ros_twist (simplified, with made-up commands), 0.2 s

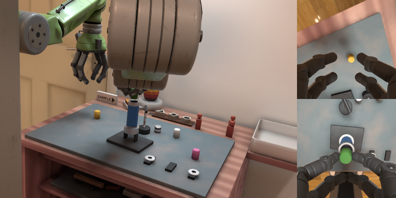R 435 -5 178, 0 0 -100, 2 -100 0, 16, tips 18 -17 147, 18 15 146, -18 7 144, -18 -8 144. L 550 211 147, 0 0 -100, 91 -41 0, 30, tips 19 23 147, 18 -23 147, -18 -23 147, -18 23 147. Base. Camera -316 -377 429, 87 37 -31, 42 -90 10

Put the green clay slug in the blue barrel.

right_twist: {linear: {x: 0.001, y: -0.002, z: -0.024}, angular: {x: 0.00, y: 0.00, z: 0.00}}
right_gripper: {position: 0.001}
right_thumb: {thumb_x: 0.000, thumb_y: 0.000, thumb_z: 0.000}
right_index: {index_x: 0.000, index_y: 0.000, index_z: 0.000}
right_middle: {middle_x: 0.000, middle_y: 0.000, middle_z: 0.000}
right_ring: {ring_x: 0.000, ring_y: 0.000, ring_z: 0.000}
left_twist: {linear: {x: 0.000, y: 0.000, z: 0.000}, angular: {x: 0.00, y: 0.00, z: 0.00}}
left_gripper: {position: 0.030}
left_thumb: {thumb_x: 0.000, thumb_y: 0.000, thumb_z: 0.000}
left_index: {index_x: 0.000, index_y: 0.000, index_z: 0.000}
left_middle: {middle_x: 0.000, middle_y: 0.000, middle_z: 0.000}
left_ring: {ring_x: 0.000, ring_y: 0.000, ring_z: 0.000}
cmd_vel: {linear: {x: 0.000, y: 0.000}, angular: {z: 0.00}}
